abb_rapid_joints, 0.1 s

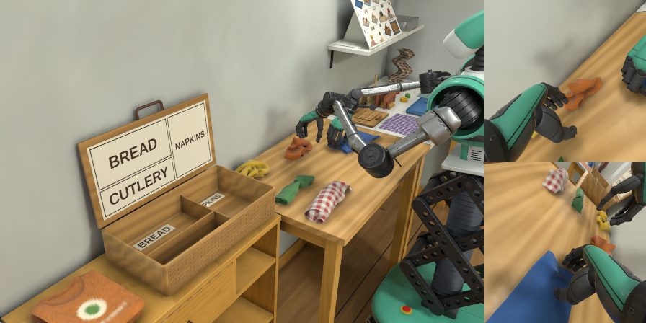R joints 69 33 -77 74 96 -58 -54, 538 -72 825, 2 -4 -100, 10 99 -4, 50, tips 15 14 124, 21 80 125, 4 79 125, -12 79 122, -28 82 109. L joints 46 28 -37 97 30 -79 27, 584 129 918, 0 0 -100, -98 18 0, 50, tips 15 -14 125, 21 -79 125, 4 -79 126, -13 -79 122, -28 -82 110. Torso joints 271. Base. Camera -218 1688 1712, 53 -71 -46, -80 -59 0
T_ROB_R: MoveAbsJ [69.0,33.1,-77.2,74.3,96.2,-58.0,-54.2], vmax, fine, tool0;
T_ROB_R: g_MoveTo 50.1;
T_ROB_R: Set_thumb [14.9,14.3,124.3];
T_ROB_R: Set_index [21.0,79.5,125.3];
T_ROB_R: Set_middle [3.8,79.4,125.1];
T_ROB_R: Set_ring [-12.1,79.2,121.8];
T_ROB_R: Set_little [-27.7,81.9,109.1];
T_ROB_L: MoveAbsJ [46.5,28.3,-37.3,96.9,30.3,-79.4,27.0], vmax, fine, tool0;
T_ROB_L: g_MoveTo 50.0;
T_ROB_L: Set_thumb [14.8,-14.2,124.6];
T_ROB_L: Set_index [20.8,-79.0,125.3];
T_ROB_L: Set_middle [3.8,-79.3,125.5];
T_ROB_L: Set_ring [-12.8,-79.3,121.8];
T_ROB_L: Set_little [-27.7,-82.2,109.5];
Set_torso [271.3];
Set_base [0.0,0.0,0.0];

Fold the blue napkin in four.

T_ROB_R: MoveAbsJ [68.5,32.8,-76.9,73.3,96.8,-58.0,-55.2], vmax, fine, tool0;
T_ROB_R: g_MoveTo 50.6;
T_ROB_R: Set_thumb [15.0,14.4,124.3];
T_ROB_R: Set_index [20.9,79.6,125.3];
T_ROB_R: Set_middle [3.8,79.5,125.1];
T_ROB_R: Set_ring [-12.0,79.4,121.8];
T_ROB_R: Set_little [-27.3,81.9,108.8];
T_ROB_L: g_MoveTo 50.1;
T_ROB_L: Set_thumb [14.9,-14.0,124.6];
T_ROB_L: Set_index [20.8,-79.1,125.3];
T_ROB_L: Set_middle [3.8,-79.6,125.5];
T_ROB_L: Set_ring [-12.8,-79.5,121.8];
T_ROB_L: Set_little [-27.6,-82.4,109.5];
Set_base [0.0,0.1,0.0];
